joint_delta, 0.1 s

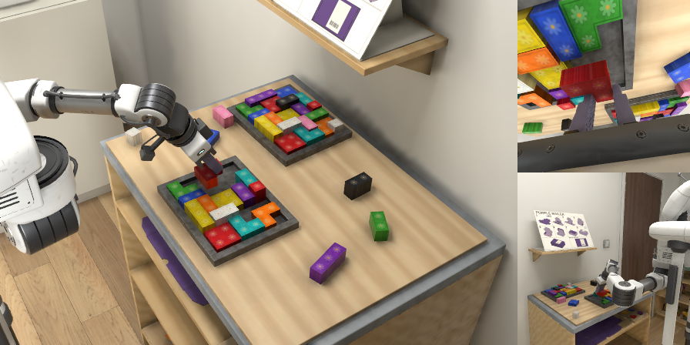R joints -96 88 83 142 -72 -75 -47, 624 132 85, 50 0 -86, 0 100 1, 26. Torso joints 627. Base. Camera 148 -792 953, 41 64 -65, 84 -54 0

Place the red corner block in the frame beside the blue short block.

R502499502499501500500489 B500500500
